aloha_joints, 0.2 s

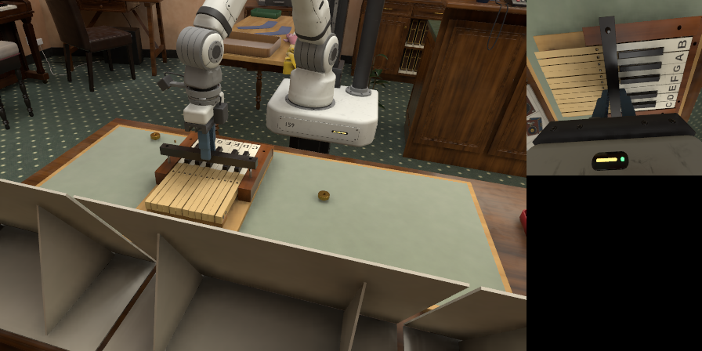R joints 18 29 103 1 50 -109, 557 -157 111, -3 2 -100, -100 -1 3, 19. Torso joints 513. Base. Camera 1230 125 529, -81 -19 -55, -25 97 4
[0.311, 0.509, 1.793, 0.014, 0.871, -1.900, 0.17, 0.513, 0.000, 0.000, 0.000]

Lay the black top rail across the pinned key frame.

[0.312, 0.524, 1.786, 0.015, 0.874, -1.902, 0.00, 0.513, 0.000, 0.000, 0.000]
